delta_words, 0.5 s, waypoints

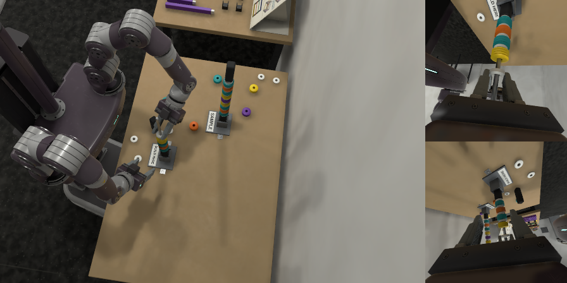R -199 1345 442, 36 71 61, -86 0 51, 60. L -143 1302 562, -42 70 -58, 82 1 -58, 30. Base. Camera 1568, 4 93 38, 100 -4 0

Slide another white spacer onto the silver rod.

R right 0 tipaway 0 L left 1 down 24 tipaway 1 open 29 B500500500
